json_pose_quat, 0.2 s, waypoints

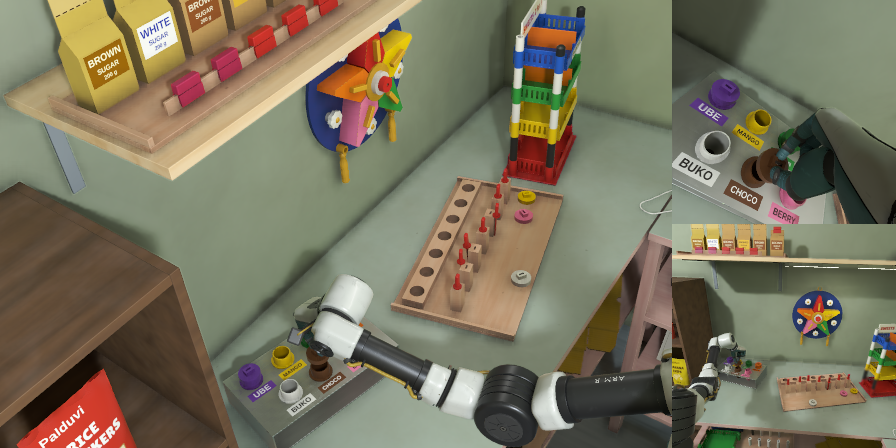R 701 -182 143, -1 0 -100, 93 -36 -1, 2, tips 15 35 124, 16 59 125, 7 45 63, -10 42 56, -22 41 51. Base. Camera 99 566 1250, 44 -63 -65, -86 -49 -10
{"arm": {"position": [0.701, -0.182, 0.143], "rotation": [0.002, -0.824, -0.567, 0.004], "gripper": 0.002, "thumb": [0.015, 0.035, 0.124], "index": [0.016, 0.059, 0.125], "middle": [0.007, 0.045, 0.063], "ring": [-0.010, 0.042, 0.056], "little": [-0.022, 0.041, 0.051]}, "base": [0.000, 0.000, 0.000]}

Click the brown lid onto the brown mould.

{"arm": {"position": [0.702, -0.179, 0.132], "rotation": [0.000, -0.825, -0.565, 0.003], "gripper": 0.000, "thumb": [0.016, 0.045, 0.120], "index": [0.018, 0.049, 0.121], "ring": [-0.010, 0.042, 0.057], "little": [-0.021, 0.041, 0.052]}}
